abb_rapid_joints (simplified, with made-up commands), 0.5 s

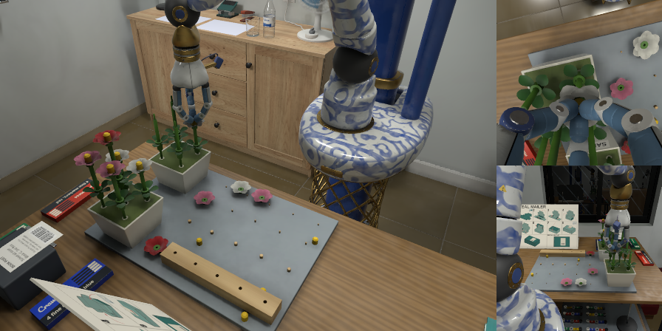R joints 10 22 -40 107 17 56 -105, 373 -288 985, 1 0 -100, 67 74 0, 3, tips 0 -9 146, 8 5 146, -9 5 146. Torso joints 523. Base. Camera 968 263 1426, -67 -44 -60, -54 84 -1
MoveAbsJ [9.7,22.4,-40.3,107.0,17.2,56.4,-105.0], v10, fine, tool0;
g_MoveTo 2.8;
Set_thumb [0.0,-9.5,146.0];
Set_index [7.6,4.5,145.6];
Set_middle [-8.6,4.8,146.1];
Set_torso [522.6];
Set_base [0.0,0.0,0.0];

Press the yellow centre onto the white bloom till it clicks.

MoveAbsJ [9.6,22.0,-40.4,106.6,16.7,57.3,-104.5], v10, fine, tool0;
g_MoveTo 0.0;
Set_thumb [0.0,-5.7,144.0];
Set_index [1.8,1.2,142.7];
Set_middle [-2.3,1.6,143.2];
